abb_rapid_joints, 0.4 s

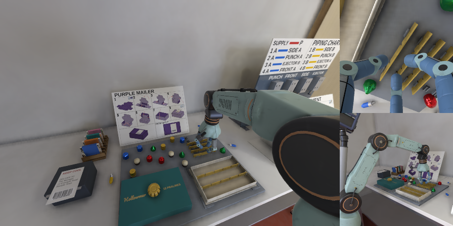R joints -4 15 81 -1 71 -13, 513 34 922, -1 0 -100, 95 30 -1, 28, tips 0 -22 147, 19 11 147, -19 11 147. Torso joints 96. Base. Camera 88 210 1367, 86 0 -51, 0 -100 0
MoveAbsJ [-4.0,15.2,81.5,-0.9,71.3,-13.1], vmax, fine, tool0;
g_MoveTo 27.6;
Set_thumb [0.0,-22.0,146.6];
Set_index [19.0,10.7,146.6];
Set_middle [-18.7,10.9,146.7];
Set_torso [95.6];
Set_base [0.0,0.0,0.0];

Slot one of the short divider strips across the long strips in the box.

MoveAbsJ [-4.1,16.1,80.8,-0.9,70.8,-13.0], vmax, fine, tool0;
g_MoveTo 27.8;
Set_thumb [0.0,-22.1,146.6];
Set_index [18.5,11.3,146.5];
Set_middle [-18.6,10.7,146.7];
Set_base [0.2,0.0,0.0];
